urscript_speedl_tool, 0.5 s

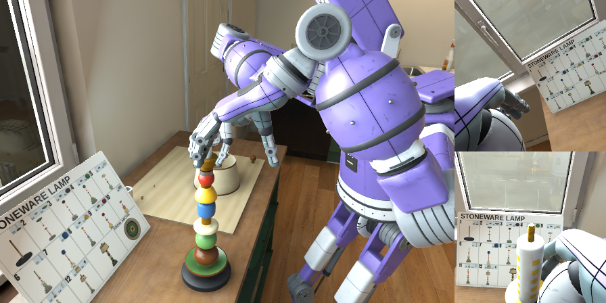R -39 353 694, -26 86 -43, -86 0 51, 52, tips 13 13 124, 23 79 125, 6 80 125, -10 43 56. L 23 240 475, 0 100 0, 100 0 -9, 96, tips 15 12 123, 21 -106 124, 4 -106 125, -13 -107 122. Base. Camera 722, 1 44 90, 100 -3 0

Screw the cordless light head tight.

speedl(in_tool([-0.001, 0.003, 0.003, 0.88, -0.02, -1.51]), a=5) # right
rq_move(99) # right
set_thumb([0.002, -0.003, 0.000]) # right
set_index([0.000, 0.008, 0.000]) # right
set_middle([0.000, 0.006, 0.000]) # right
set_ring([0.000, -0.004, 0.010]) # right
speedl(in_tool([0.000, 0.000, 0.000, 0.00, 0.00, 0.00]), a=5) # left
rq_move(0) # left
set_thumb([0.000, 0.000, 0.000]) # left
set_index([0.000, 0.000, 0.000]) # left
set_middle([0.000, 0.000, 0.000]) # left
set_ring([0.000, 0.000, 0.000]) # left
set_base([0.000, 0.000, 0.000])
